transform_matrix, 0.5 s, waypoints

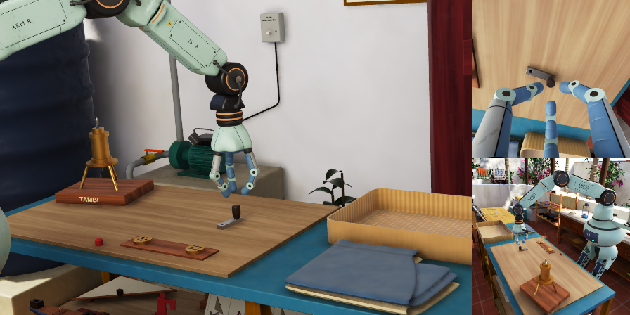R 572 -218 773, -1 0 -100, 96 -27 -1, 31, tips 0 -23 147, 20 12 147, -20 12 147. Base. Camera -817 -1232 1244, 79 57 -23, 57 -82 -8
matrix: 0.269 0.963 -0.010 0.572 0.963 -0.269 -0.001 -0.218 -0.004 -0.010 -1.000 0.773; gripper: 0.031; thumb: 0.000 -0.023 0.147; index: 0.020 0.012 0.147; middle: -0.020 0.012 0.147
base: 0.000 0.000 0.000

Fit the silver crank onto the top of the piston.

matrix: 0.268 0.963 -0.010 0.571 0.963 -0.268 -0.001 -0.219 -0.003 -0.009 -1.000 0.740; thumb: 0.000 -0.024 0.146; index: 0.021 0.012 0.147
